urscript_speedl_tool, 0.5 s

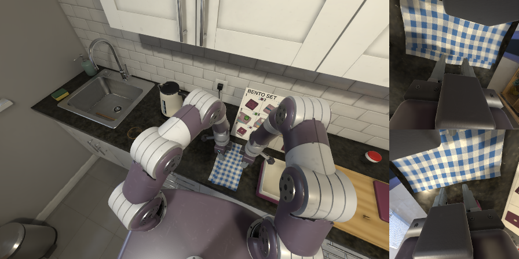R 259 755 339, 0 100 1, 46 -1 89, 40. L 153 761 383, 18 98 -9, -42 -1 -91, 40. Base. Camera 828, 0 81 58, 100 0 0

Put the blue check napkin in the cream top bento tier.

speedl(in_tool([-0.001, -0.005, -0.001, 0.00, 0.00, -0.03]), a=5) # right
rq_move(146) # right
speedl(in_tool([0.000, -0.004, 0.000, 0.00, 0.01, 0.03]), a=5) # left
rq_move(146) # left
set_base([0.000, 0.000, 0.000])
